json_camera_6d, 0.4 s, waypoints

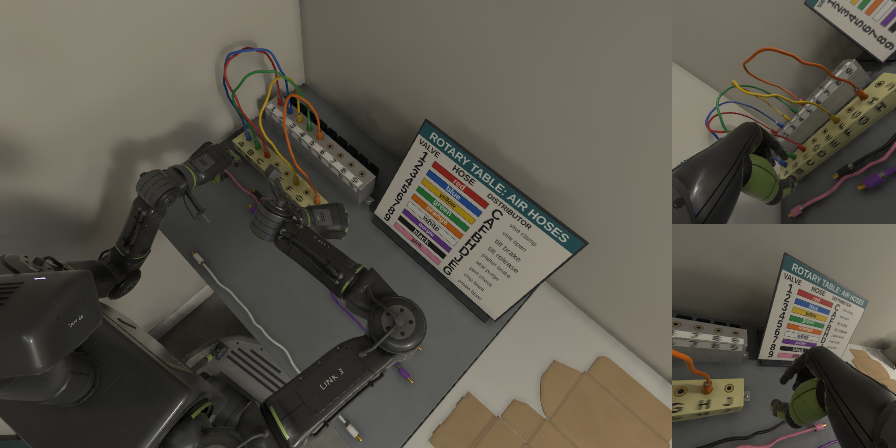R -13 -2 975, 4 22 97, 97 -24 1, 13, tips 15 27 124, 15 67 125, 6 43 74, -10 40 66, -22 39 59. L -259 -133 1046, 10 1 99, -67 74 6, 13, tips 15 -27 124, 15 -67 125, 7 -44 74, -10 -40 66, -21 -39 59. Base. Camera 1034, 1 -42 -91
{"right": {"position": [-0.013, -0.002, 0.975], "rotation": [-0.233, -0.945, 0.228, 0.972, -0.237, 0.014], "gripper": 0.013, "thumb": [0.015, 0.027, 0.124], "index": [0.015, 0.067, 0.125], "middle": [0.006, 0.043, 0.074], "ring": [-0.010, 0.040, 0.066], "little": [-0.022, 0.039, 0.059]}, "left": {"position": [-0.259, -0.133, 1.046], "rotation": [0.734, 0.674, -0.083, -0.672, 0.738, 0.056], "gripper": 0.013, "thumb": [0.015, -0.027, 0.124], "index": [0.015, -0.067, 0.125], "middle": [0.007, -0.044, 0.074], "ring": [-0.010, -0.040, 0.066], "little": [-0.021, -0.039, 0.059]}, "base": [0.000, 0.000, 0.000]}

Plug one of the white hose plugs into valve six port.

{"right": {"position": [-0.013, -0.005, 0.977], "rotation": [-0.234, -0.945, 0.230, 0.971, -0.237, 0.015], "gripper": 0.013, "thumb": [0.014, 0.027, 0.125], "index": [0.015, 0.067, 0.125], "middle": [0.006, 0.043, 0.074], "ring": [-0.010, 0.040, 0.066], "little": [-0.022, 0.040, 0.059]}, "left": {"position": [-0.260, -0.135, 1.048], "rotation": [0.734, 0.674, -0.085, -0.672, 0.738, 0.054], "gripper": 0.013, "thumb": [0.015, -0.027, 0.124], "index": [0.015, -0.066, 0.125], "middle": [0.006, -0.043, 0.074], "ring": [-0.010, -0.040, 0.066], "little": [-0.021, -0.039, 0.059]}, "base": [-0.011, -0.007, 0.009]}
